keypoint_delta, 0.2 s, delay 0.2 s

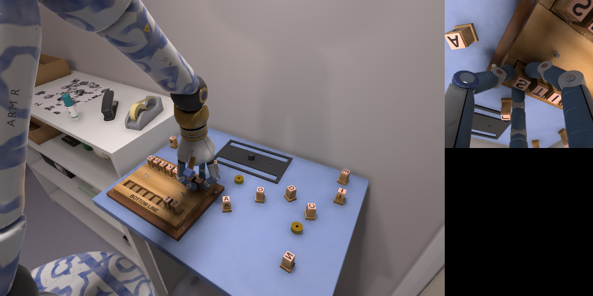R -83 457 472, -2 100 1, -83 -2 56, 19, tips 0 -15 145, 16 9 147, -17 9 146. Base. Camera 510, -3 60 80, 100 6 0

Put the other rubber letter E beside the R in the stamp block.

R500492500518500488481499513t500487501i508505500m491506500 B500500500
